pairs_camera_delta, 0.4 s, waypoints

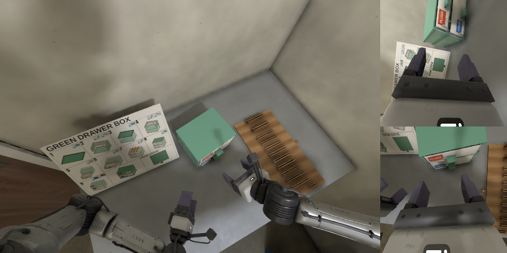R 157 154 594, -42 -24 88, 82 -52 24, 70. L -3 261 622, 24 -74 62, 19 67 72, 70. Base. Head 17 66. Camera 815, 0 -41 -91

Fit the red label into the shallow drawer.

R: position x=+2 y=+0 z=-3 rotation rx=+0.3 ry=+0.1 rz=+0.0 | L: position x=+0 y=-1 z=+0 rotation rx=+0.4 ry=-0.4 rz=+0.0 | base forward=+0 left=+0 turn_left=+0.0
